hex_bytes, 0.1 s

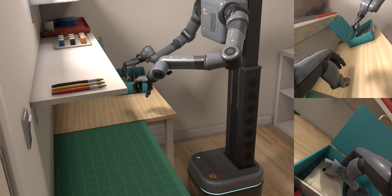R -180 704 2145, -32 95 -4, -93 -33 -14, 0, tips 16 38 124, 24 53 125, 6 54 127, -13 48 121. L -58 663 1706, -18 97 18, 69 26 -68, 40, tips 17 -18 124, 26 -75 125, 6 -75 124, -15 -76 121. Base. Camera 1581, -2 38 93, 100 6 0

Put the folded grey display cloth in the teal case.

7FF7E78278397FF7FEFE6800800800800800800800800800800800800800800800800800800945800800800800800800800800800800800800800800800
